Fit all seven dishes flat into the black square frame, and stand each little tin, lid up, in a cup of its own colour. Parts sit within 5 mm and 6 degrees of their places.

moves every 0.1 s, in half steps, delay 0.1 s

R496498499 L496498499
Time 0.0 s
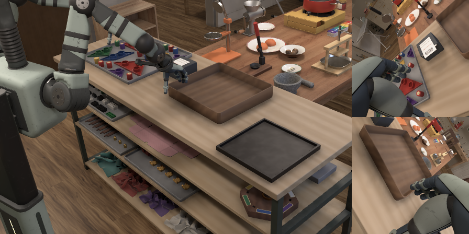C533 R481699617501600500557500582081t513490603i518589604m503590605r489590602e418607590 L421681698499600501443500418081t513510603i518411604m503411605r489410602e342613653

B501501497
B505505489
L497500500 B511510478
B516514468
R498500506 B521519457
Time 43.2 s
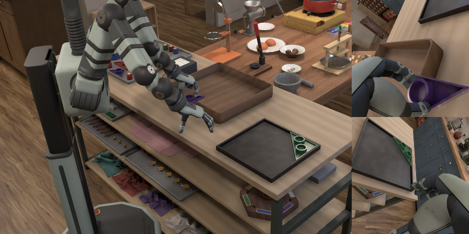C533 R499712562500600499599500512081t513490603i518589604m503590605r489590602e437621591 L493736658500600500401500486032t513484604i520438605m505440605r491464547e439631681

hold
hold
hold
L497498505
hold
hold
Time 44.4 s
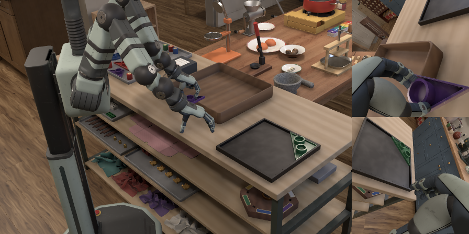C533 R502712559500600499599500512081t513490603i518589604m503590605r489590602e442621586 L496736656501600499401500486032t513484604i520438605m505440605r491464547e443631677

B522464499
B525458499
B528454499
B530450500
B533446500
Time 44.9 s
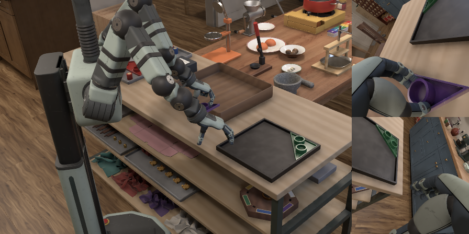C533 R518712538500600499599500511081t513490603i518589604m503590605r489590602e458621564 L512736635500600499401500486032t513484604i520438605m505440605r491464547e460631655

B535443499
B536441499
B536440500
B536440500
B535442499
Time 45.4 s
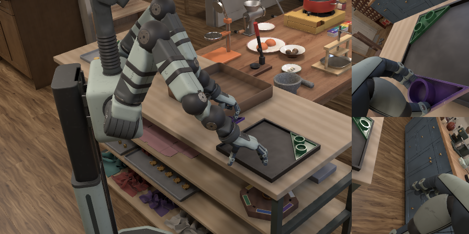C533 R543713505500600499599500511081t513490603i518589604m503590605r489590602e481621535 L538737602500600500401500486032t513484604i520438605m505440605r491464547e483631625

B534443499
B532446499
B530450500
B528455500
B525460499
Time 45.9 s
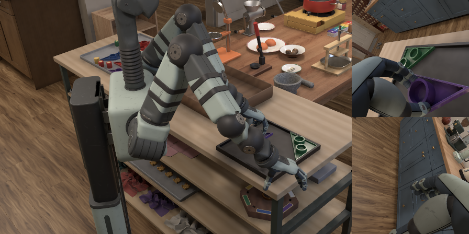C533 R563713478500600499599500511081t513490603i518589604m503590605r489590602e501621508 L558737575500600500401500486032t513484604i520438605m505440605r491464547e504631599

B521466499
B517472500
B512480500
B508487500
B504494500
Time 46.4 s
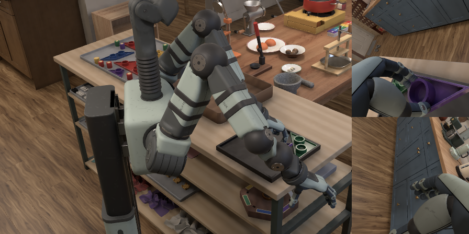C533 R573713465500600499599500511081t513490603i518589604m503590605r489590602e511620496 L568737562500600500401500486032t513484604i520438605m505440605r491464547e513630586

hold
hold
hold
hold
hold
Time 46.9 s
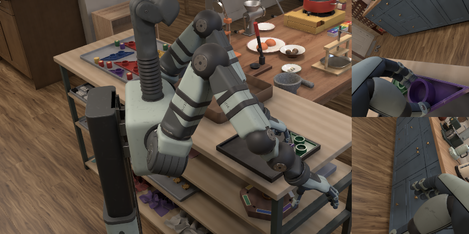C533 R573712466500600499599500511081t513490603i518589604m503590605r489590602e511621495 L568736562500600499401500486032t513484604i520438605m505440605r491464547e514631585

hold
hold
hold
L501524512497502501500
L506548520496504500500
